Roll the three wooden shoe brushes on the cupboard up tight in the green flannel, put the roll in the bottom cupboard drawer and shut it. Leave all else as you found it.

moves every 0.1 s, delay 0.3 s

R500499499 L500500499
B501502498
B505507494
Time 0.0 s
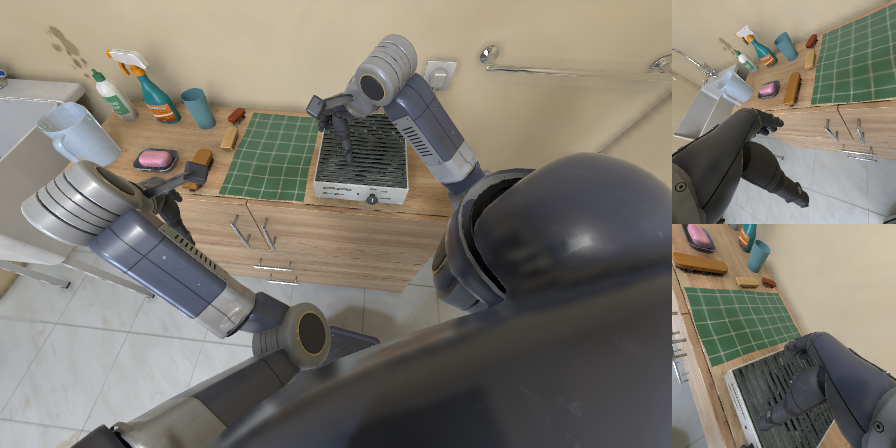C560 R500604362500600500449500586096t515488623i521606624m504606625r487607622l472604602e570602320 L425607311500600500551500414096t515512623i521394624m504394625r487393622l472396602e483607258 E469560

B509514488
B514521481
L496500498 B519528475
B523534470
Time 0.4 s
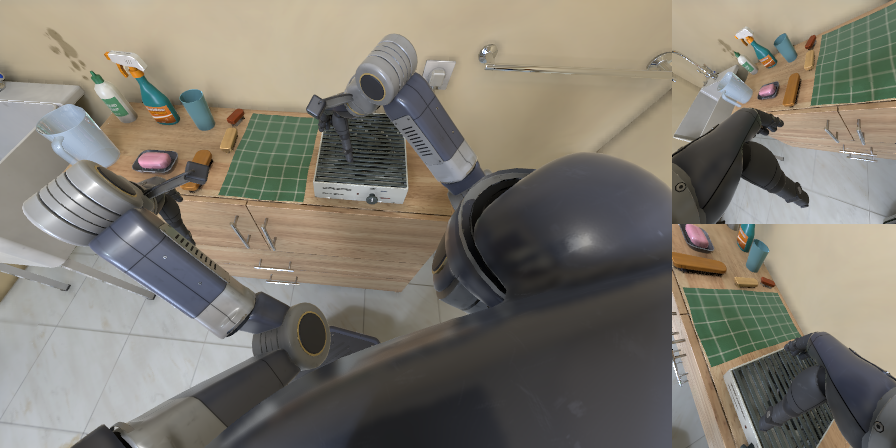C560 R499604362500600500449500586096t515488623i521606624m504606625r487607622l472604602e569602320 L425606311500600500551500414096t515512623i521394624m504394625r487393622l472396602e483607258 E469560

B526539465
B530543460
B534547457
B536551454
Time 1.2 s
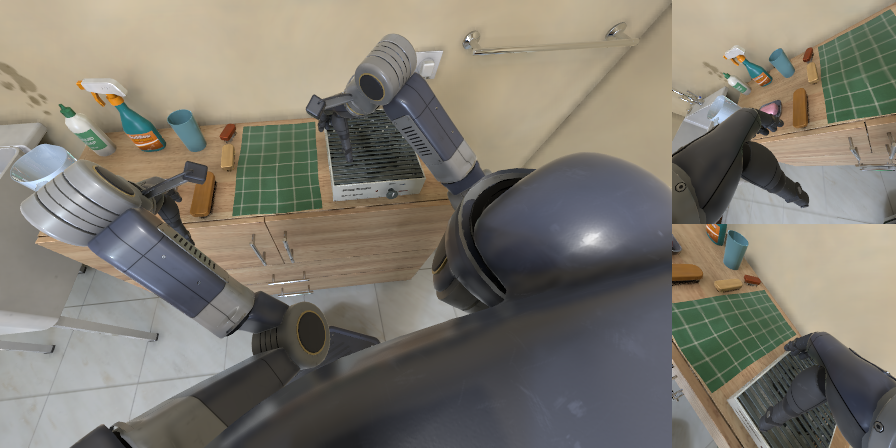C560 R500604363500600500449500586096t515488623i521606624m504606625r487607622l472604602e571602321 L425607311500600500551500414096t515512623i521394624m504394625r487393622l472396602e486607258 E469560

B539555449
B538554451
B537552453
B534549455
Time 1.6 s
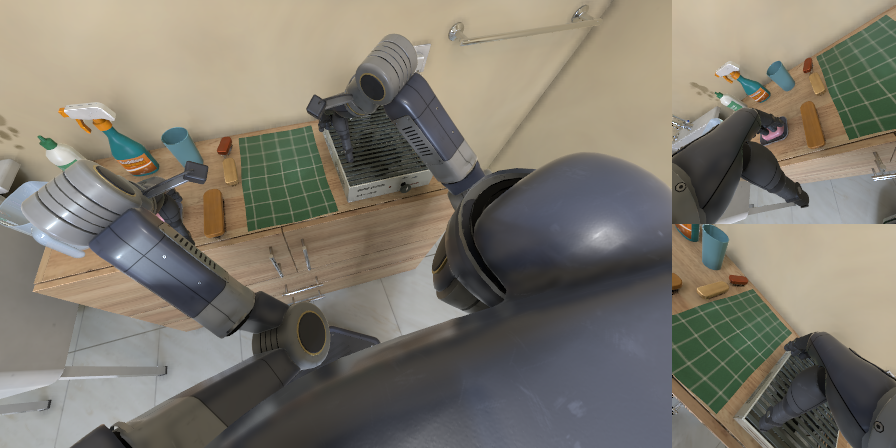C560 R500604363500600500449500586096t515488623i521606624m504606625r487607622l472604602e572602321 L425607311500600500551500414096t515512623i521394624m504394625r487393622l472396602e486607258 E469560

B531545459
B528540464
L502499499 B524535468
R501500499 B520529473
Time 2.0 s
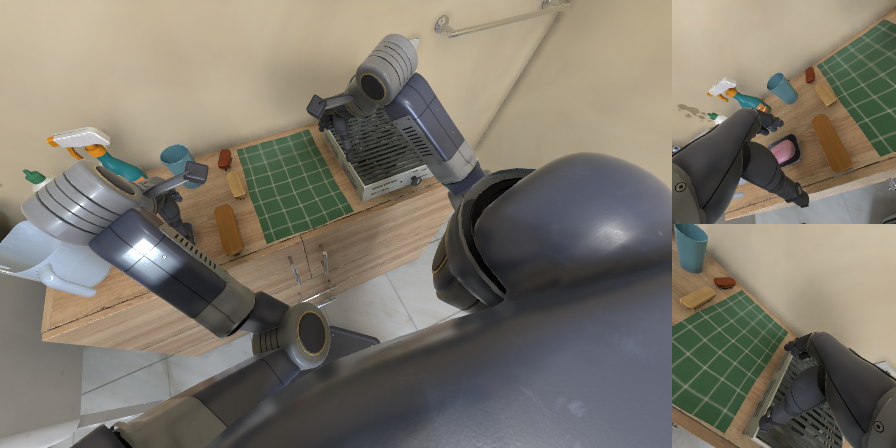C560 R500604362500600500449500586096t515488623i521606624m504606625r487607622l472604602e572602321 L425607311500600500551500414096t515512623i521394624m504394625r487393622l472396602e486607258 E469560

B516523479
B511517485
B506510491
hold
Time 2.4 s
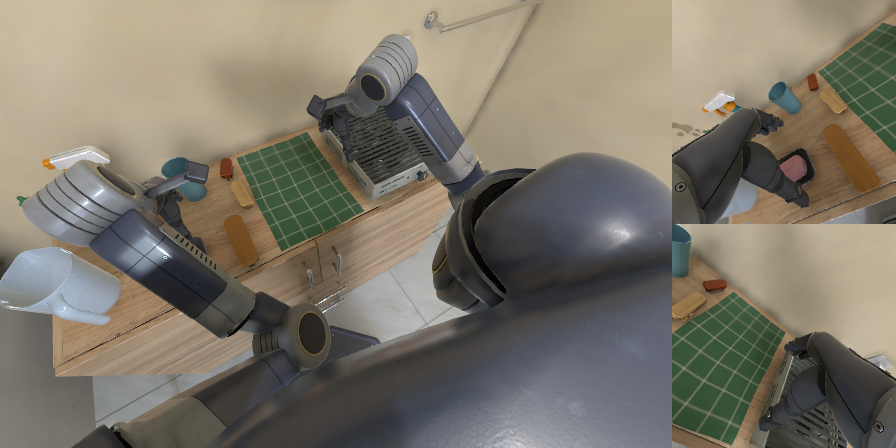C560 R500604362500600500449500586096t515488623i521606624m504606625r487607622l472604602e572602320 L426607311500600500551500414096t515512623i521394624m504394625r487393622l472396602e485607258 E469560

hold
hold
hold
R498499499
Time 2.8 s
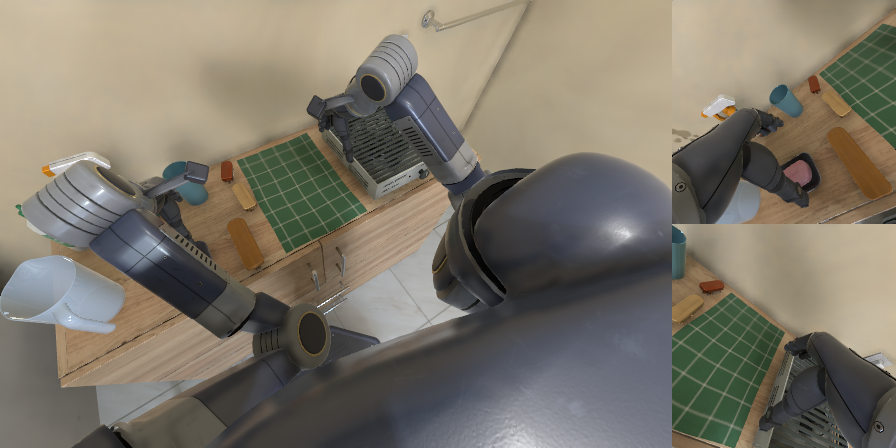C560 R500604362500600500449500586096t515488623i521606624m504606625r487607622l472604602e571602319 L425607311500600500551500414096t515512623i521394624m504394625r487393622l472396602e484607258 E469560

hold
hold
hold
hold
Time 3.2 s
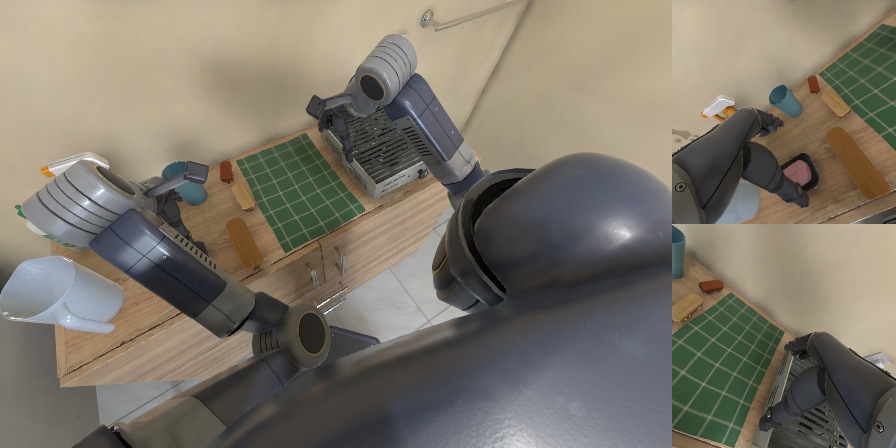C560 R500604362500600500449500586096t515488623i521606624m504606625r487607622l472604602e570602320 L425607311500600500551500414096t515512623i521394624m504394625r487393622l472396602e483607258 E469560

E512502
E538506
E568511
E587514
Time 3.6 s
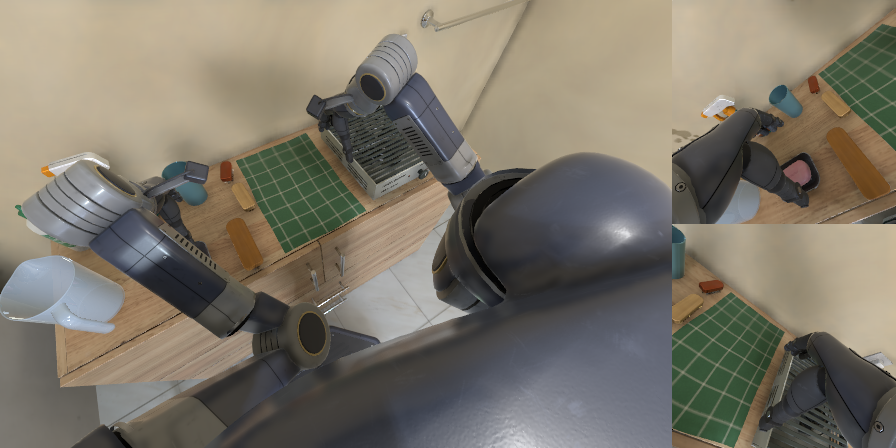C560 R500604362500600500449500586096t515488623i521606624m504606625r487607622l472604602e570602319 L425607311500600500551500414096t515512623i521394624m504394625r487393622l472396602e483607258 E469560

E585514
E561510
hold
hold
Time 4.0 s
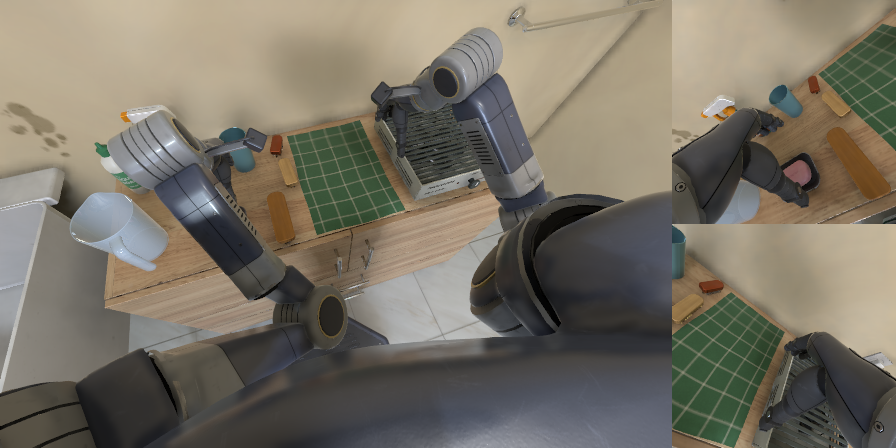C563 R537603358500600500475500597096t515488623i521606624m504606625r487607622l472604602e592601297 L451606330500600500525500403096t515512623i521394624m504394625r487393622l472396602e491606263 E486563

hold
hold
hold
hold
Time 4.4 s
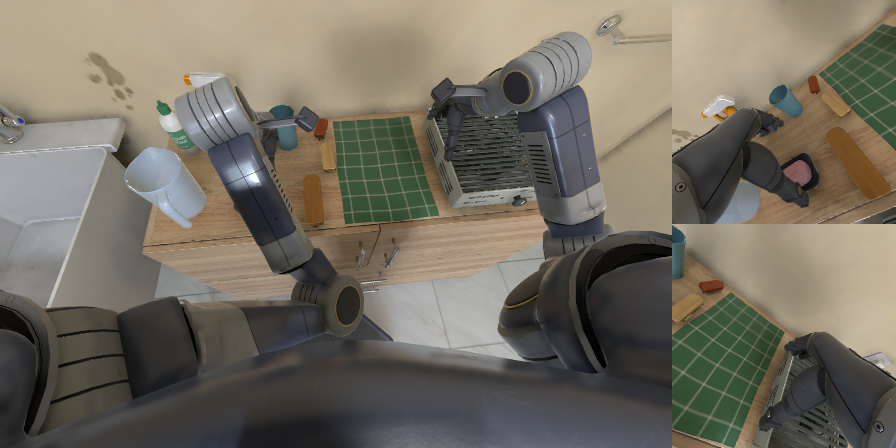C564 R556602351500600500491500600096t515488623i521606624m504606625r487607622l472604602e601601282 L467605337500600500509500400096t515512623i521394624m504394625r487393622l472396602e496606264 E495564

R480505495500488500500t500501501i500499501m500498500r500498500l500499501 L478504501509506502500t500499500i500501500m500502500r500502500l500501501
R462510491500476500500t500510501i500490501m500490500r500490500l500493504 L458509503518511504500t500490501i500510501m500510500r500510500l500507504
R455512489500472500500t500511501i500488501m500488500r500488500l500492504 L449510502521513505500t500489501i500513501m500512500r500512500l500508504
R455512489501471500500t500515501i500486501m500488500r500488500l501492504 L449509502522513506500t500485501i500514501m500512500r500512500l501508504e461531484
R456512489501471500500t500506500i500495500m500495500r500495500l501492503 L451510503522513506500t500487500i500512500m500512500r500512500l501509504e460528481
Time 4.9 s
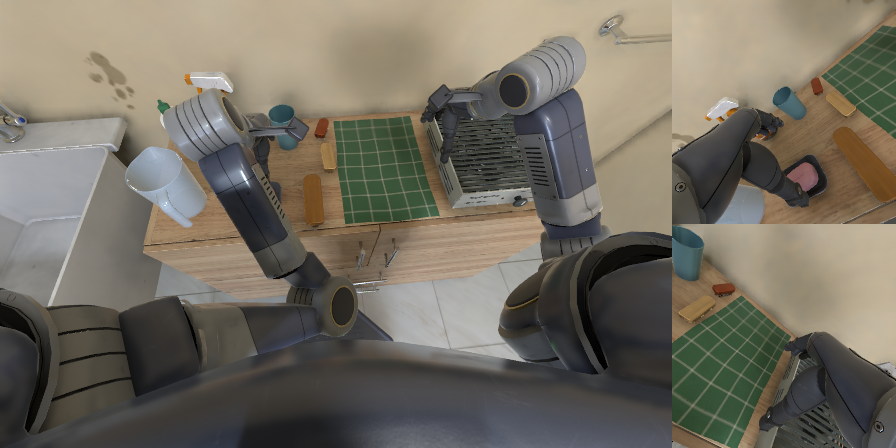C564 R551604349500600499479500598096t515489623i521604625m504605625r487605622l472604603e600601282 L461607338498600509503509400096t515511623i521395625m504395625r488394622l472396603e494608263 E495564

R458512489500472500500t500506500i500496500m500495500r500495500 L455509503520512505500t500487500i500512500m500512500r500512500e461523481
R457513489500472500500t500504500i500499500m500499500r500496500 L472504501513507502500t500488500i500511500m500512500r500512500l500510502
R457513489500472501500t500517500i500492500m500495500e489498514 L491501500t500499500i500501500m500504500r500506500l500508501
R458512489500472501500t500504500i500499500m500499500 Lt500489499i500504499m500502499r500505500l500508500
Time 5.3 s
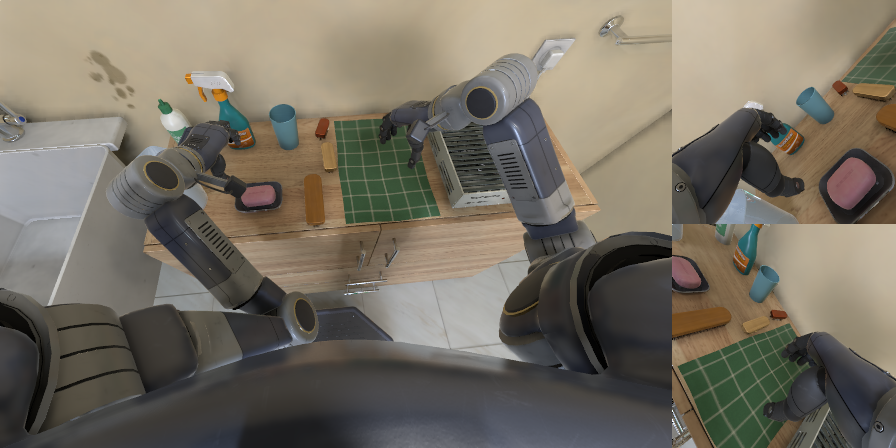C564 R532610345500600500439500579074t515503624i521591626m504593625r488593622l473593608e597604284 L439611341494591541481539410067t515494624i521413626m504411625r488410622l473407608e478622257 E495564

R458512490500472501500t501515499i500492500m500495500 Lt500499500i500504500m500503500r500503500l500501500
R457512489500472500500t500492500i500503500m500499500l500498501 Lt500496500m500505500r500504500l500504500
R457512489500473500500t500492500
R459512490500474501500l500499501 Lt500491499i500504500m500501500
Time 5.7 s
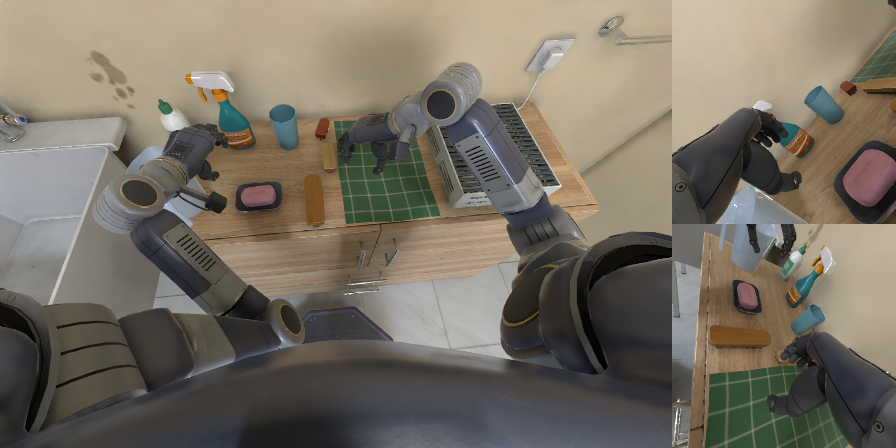C564 R513616341500600500411500546060t515513625i521586626m504589625r488589622l473591608e591603291 L435612342495588548477545414051t515485624i521420625m504418625r488420622l473418609e471625254 E495564

R462514490501476501500l500501500 Lt502476495i500512498m500505499
R468520492501482501500e480498512 L500499498t500496500i500503500m500502500
R476524493500488500500 Lt500507501i500496500m500501500
R488516496
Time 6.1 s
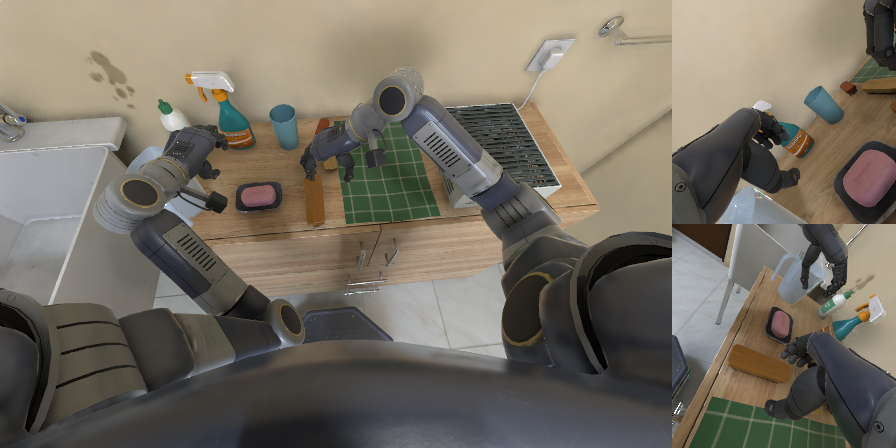C564 R494621336500600500400500506067t515506624i521588626m504588625r488589622l473590609e582601300 L435612342495588548477545414041t515480624i521425626m504422625r488423622l473421609e471625254 E495564

R497505498
R500499499501500501500 Li500499500
hold
R500499499500500500500
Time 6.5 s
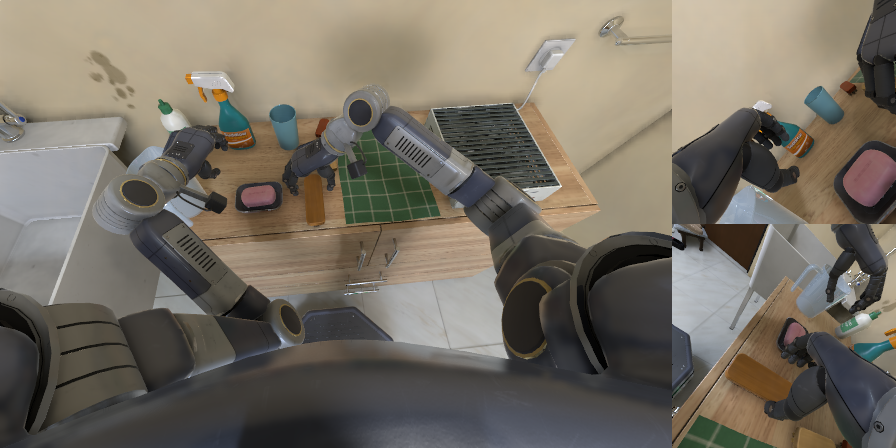C564 R486629334501600500400501490068t515506624i521588626m504588625r488589622l473591609e575601304 L435612341495588548477545414042t515481624i521424625m504424625r488423622l473421609e471625253 E495564

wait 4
R500499499 L500499498
hold
hold
hold
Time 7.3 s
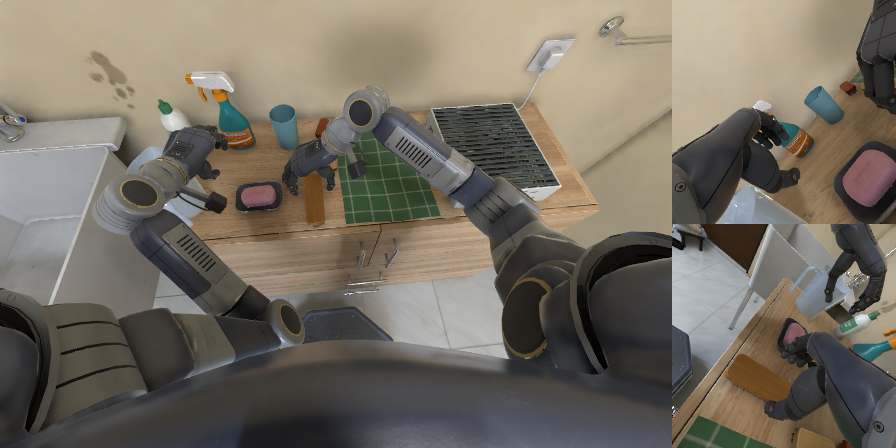C564 R486629334500600500400500490068t515506624i521588626m504588625r488589622l473591609e575602304 L435612341495588548477545414043t515482624i521424625m504424625r488423622l473421609e471625253 E495564

R499515499500499500500
R497529500500498500500
R498530499
R499523499
R500513499
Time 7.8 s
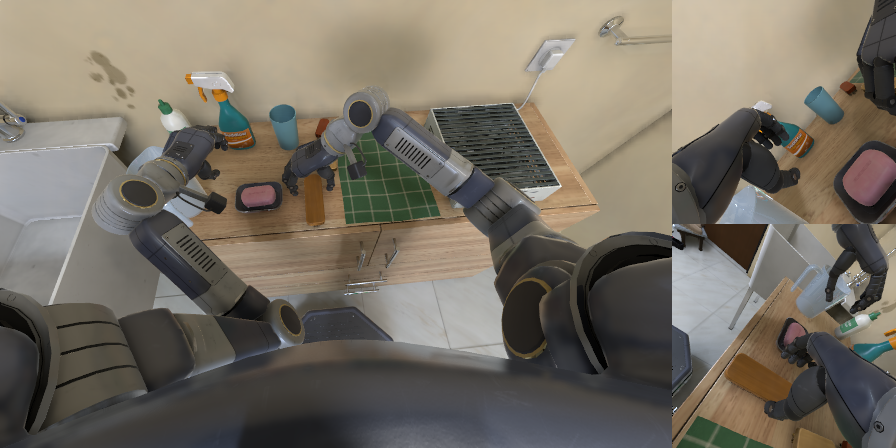C564 R485632334500600500401500490068t515505624i521588626m504588625r488589622l473591609e574603303 L435611341495588548477545414043t515482624i521424625m504424625r488423622l473421609e471625253 E495564

hold
hold
Rt500504500i500497500m500496500r500496500l500496500
Rt500512500i500489500m500488500r500488500l500488500
